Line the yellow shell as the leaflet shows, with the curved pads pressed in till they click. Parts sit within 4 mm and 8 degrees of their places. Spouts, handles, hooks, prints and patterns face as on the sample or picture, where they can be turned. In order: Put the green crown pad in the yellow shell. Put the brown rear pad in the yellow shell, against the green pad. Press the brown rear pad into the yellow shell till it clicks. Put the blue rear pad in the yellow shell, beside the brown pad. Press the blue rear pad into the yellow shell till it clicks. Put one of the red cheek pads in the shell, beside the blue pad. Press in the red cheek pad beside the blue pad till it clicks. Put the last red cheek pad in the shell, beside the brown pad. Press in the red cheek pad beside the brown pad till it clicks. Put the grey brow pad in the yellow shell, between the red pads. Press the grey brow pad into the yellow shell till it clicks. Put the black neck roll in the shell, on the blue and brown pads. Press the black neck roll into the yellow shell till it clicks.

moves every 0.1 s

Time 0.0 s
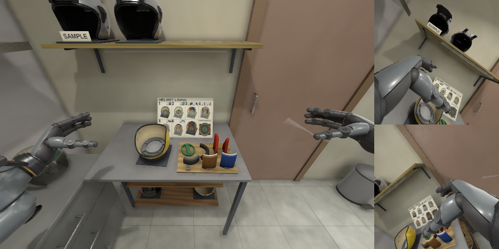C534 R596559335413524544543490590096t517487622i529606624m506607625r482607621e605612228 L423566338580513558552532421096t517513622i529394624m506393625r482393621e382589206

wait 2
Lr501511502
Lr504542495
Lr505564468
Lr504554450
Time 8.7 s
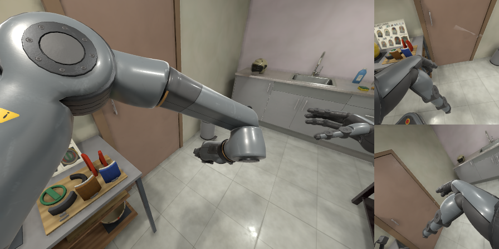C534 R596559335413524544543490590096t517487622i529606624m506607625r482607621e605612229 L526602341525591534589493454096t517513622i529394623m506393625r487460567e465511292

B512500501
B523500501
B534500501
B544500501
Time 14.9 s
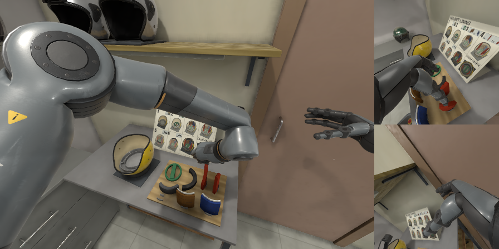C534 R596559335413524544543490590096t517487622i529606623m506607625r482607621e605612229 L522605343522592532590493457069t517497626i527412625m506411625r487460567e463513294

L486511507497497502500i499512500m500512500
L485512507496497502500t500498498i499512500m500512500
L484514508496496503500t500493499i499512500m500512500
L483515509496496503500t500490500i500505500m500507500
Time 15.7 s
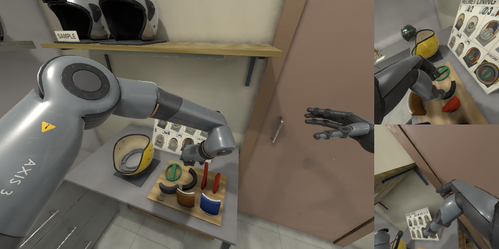C534 R596559335413524544543490590096t517487622i529606623m506607625r482607621e605612228 L508617350513597523595495468035t517481624i526429625m506429625r487460567e460522300

L483516508496496502500t501488498i499508499m500508498r500500497
L484516509496496502500t500497500i500501500m500500501r500500499
L483515509496496502500t500492499i500502500m500502500r500500499
L483516509496496502500t499502501i500496501m500496501r500500502
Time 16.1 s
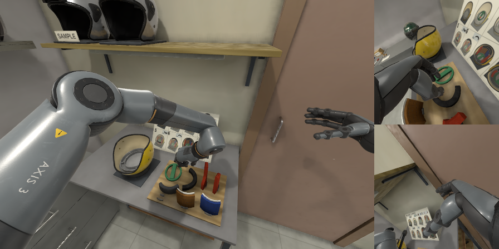C534 R596559335413524544543490590096t517487622i529606623m506607625r482607621e605612228 L500625354508598516597497475024t517473623i525433624m506433624r487460565e458527303

L483516509496496502500i500497500
L484516508495497502500r500500501
L484516508495497502500
L484516508496496502500
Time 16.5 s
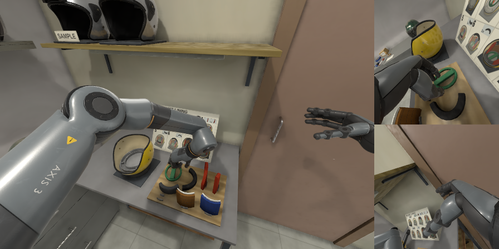C534 R596559335413524544543490590096t517487622i529606623m506607625r482607621e605612228 L493632357504600509598498481029t517476624i526430624m506430625r487460567e456534305

L484516508496496501500
L485515508496497501500
L486514507497497501500
L488513506497497501500
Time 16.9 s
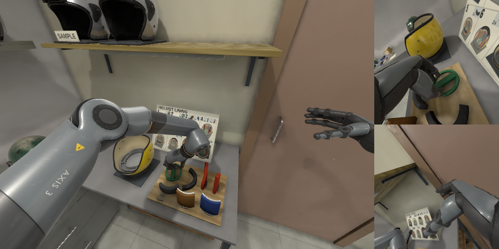C534 R596559335413524544543490590096t517487622i529606623m506607625r482607621e605612228 L487638360502600504599499485029t517476624i526430624m506430625r487460567e455541307

L489511505497498501500
L490510504498498501500
L493507503499498501500
L495505503499499501500
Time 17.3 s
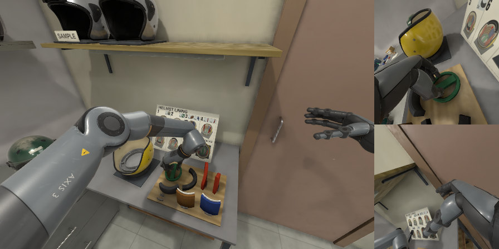C534 R596559335413524544543490590096t517487622i529606623m506607625r482607621e605612228 L483642362500600501599500489029t517476624i526430624m506430625r487460567e455545307

L497503502
L497503501499500500500
hold
hold
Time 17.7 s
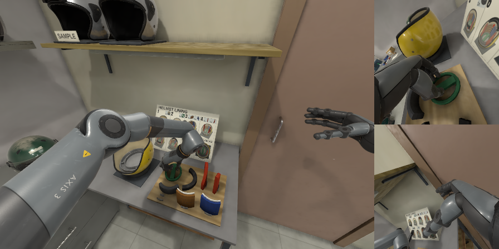C534 R596559335413524544543490590096t517487622i529606623m506607625r482607621e605612228 L482643362500600499599500489029t517476624i526430624m506430625r487460567e454547307

hold
hold
L501502500
L502504501
L502507500
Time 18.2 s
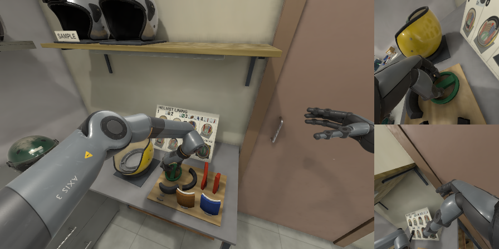C534 R596559335413524544543490590096t517487622i529606623m506607625r482607621e605612228 L482644363500600500599500489029t517476624i526430624m506430625r487460567e455548308

L501509500
L501509500
L501506500
L500503500
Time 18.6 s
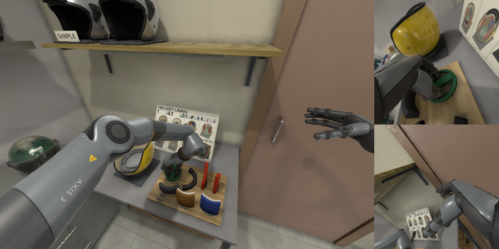C534 R596559335413524544543490590096t517487622i529606624m506607625r482607621e605612228 L483647362500600499599500489029t517476624i526430624m506430625r487460567e456551307

hold
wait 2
Lt500496500i500502500m500503500
Lt500494500i500504500m500505500
Lm500505500
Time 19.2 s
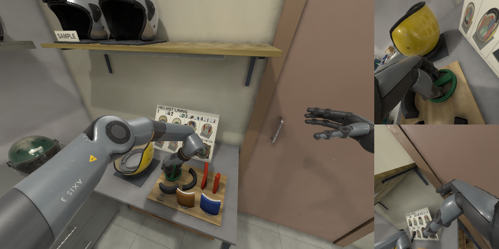C534 R596559335413524544543490590096t517487622i529606623m506607625r482607621e605612228 L482648362500600500599500489025t517473624i525432624m506433625r487460567e456551307

Lt500495500i500504500m500505500
Lt500496500i500504500m500505500
Lt500501500i500504500m500501500
Lt500499499i500499500m500501499
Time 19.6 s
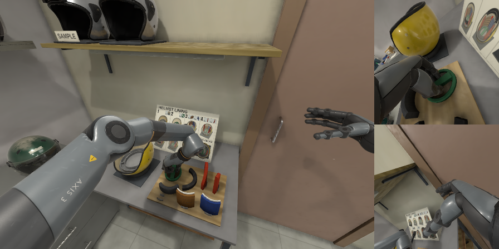C534 R596559335413524544543490590096t517487622i529606623m506607625r482607621e605612229 L482648363500600500599500489018t517471624i525436625m506437625r487460567e456551308

Lt500494499i500501500m500502499r500500499
Lt501489497i500502499m500504498r500500497
Lt501491498i500504499
Lm500505499r500500497
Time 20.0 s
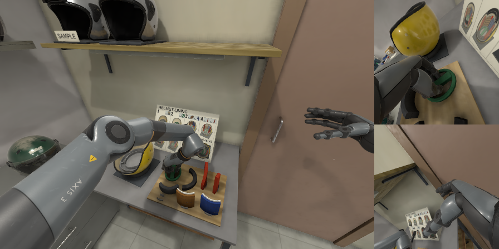C534 R596559335413524544543490590096t517487622i529606623m506607625r482607621e605612228 L482648363500600500599500489016t517469623i525435625m506436624r487460564e456551308

Lm500505499r500500497
Lr500500497
Lr500500497
hold
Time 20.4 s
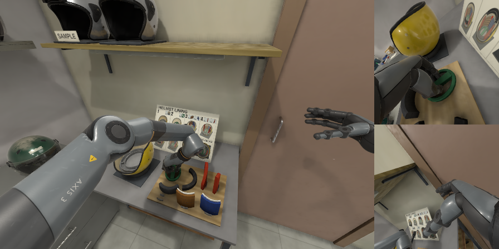C534 R596559335413524544543490590096t517487622i529606623m506607625r482607621e605612228 L482648363500600500599500489016t517469623i525436624m506437625r487460561e456551308

L500499500t500493498r500500497
L501497500
L501493501
L500486501r500499498
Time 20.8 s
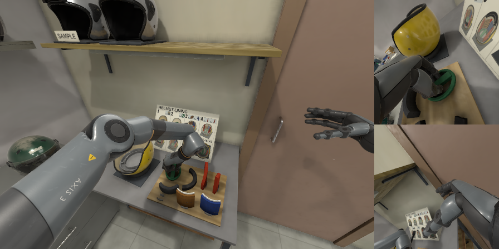C534 R596559335413524544543490590096t517487622i529606623m506607625r482607621e605612228 L483646363500600500599500489015t517468623i525436624m506437625r487460558e456550307

L498480500500501500500
L496474500
L493468501500502501500m500504498r500498499
L492465502e491473496
